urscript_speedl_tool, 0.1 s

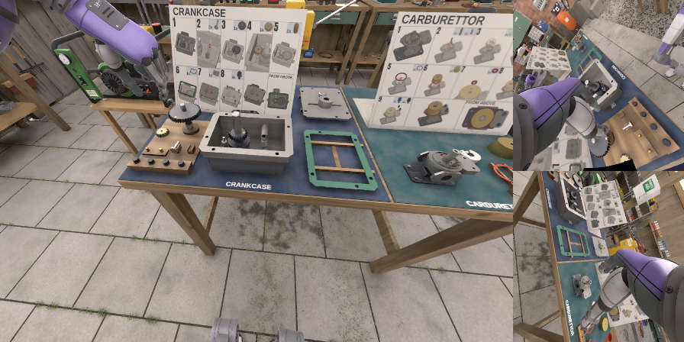R 413 110 109, 35 91 23, -54 0 84, 96, tips 15 -12 123, 21 106 124, 4 106 125, -13 107 122. L -216 170 344, -13 97 22, -98 -16 10, 20, tips 15 -23 125, 15 -71 126, 6 -44 74, -10 -40 66. Base. Camera 352, 0 77 63, 100 0 0

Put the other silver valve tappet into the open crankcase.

speedl(in_tool([0.000, 0.000, 0.000, 0.00, 0.00, 0.00]), a=5) # right
rq_move(0) # right
set_thumb([0.000, 0.000, 0.000]) # right
set_index([0.000, 0.000, 0.000]) # right
set_middle([0.000, 0.000, 0.000]) # right
set_ring([0.000, 0.000, 0.000]) # right
speedl(in_tool([0.047, -0.030, 0.239, 0.00, 0.00, 0.00]), a=5) # left
rq_move(203) # left
set_thumb([0.000, 0.000, 0.000]) # left
set_index([0.000, 0.000, 0.000]) # left
set_middle([0.000, 0.000, 0.000]) # left
set_ring([0.000, 0.000, 0.000]) # left
set_base([0.000, 0.000, 0.00])
